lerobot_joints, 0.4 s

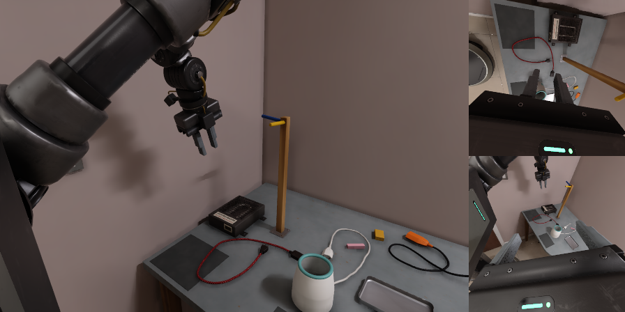R joints 93 48 -30 133 -63 26 -84, 372 -109 1407, 13 91 -40, 91 5 42, 110. L joints 131 -2 101 118 58 12 79, 420 564 1192, 26 21 -94, 90 31 32, 30. Torso joints 808. Base. Camera 244 -111 1427, 33 88 -36, 93 -36 -2
{"right_j1.pos": 93.5, "right_j2.pos": 47.5, "right_j3.pos": -30.2, "right_j4.pos": 132.6, "right_j5.pos": -63.4, "right_j6.pos": 26.1, "right_j7.pos": -83.7, "right_grip.pos": 100, "left_j1.pos": 130.7, "left_j2.pos": -1.7, "left_j3.pos": 101.4, "left_j4.pos": 117.8, "left_j5.pos": 57.8, "left_j6.pos": 11.8, "left_j7.pos": 79.0, "left_grip.pos": 27, "t1.pos": 808.2, "forward.pos": 0.0, "left.pos": 0.0, "turn_left.pos": 0.0}

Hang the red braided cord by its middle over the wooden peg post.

{"right_j1.pos": 93.4, "right_j2.pos": 47.6, "right_j3.pos": -30.1, "right_j4.pos": 132.6, "right_j5.pos": -63.4, "right_j6.pos": 26.2, "right_j7.pos": -83.7, "right_grip.pos": 100, "left_j1.pos": 114.9, "left_j2.pos": 3.2, "left_j3.pos": 107.8, "left_j4.pos": 121.6, "left_j5.pos": 56.0, "left_j6.pos": -16.3, "left_j7.pos": 45.3, "left_grip.pos": 27, "t1.pos": 808.3, "forward.pos": 0.1, "left.pos": 0.0, "turn_left.pos": 0.0}
